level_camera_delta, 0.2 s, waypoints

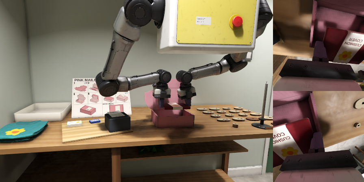R 319 232 1022, 25 95 17, 96 -27 9, 0. L 147 234 1000, -3 99 14, 99 1 14, 0. Base. Camera 366, 0 15 99, 100 -1 0

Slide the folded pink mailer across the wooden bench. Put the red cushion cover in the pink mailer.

R490530530500502501500 L500530530500502499500 B500500500
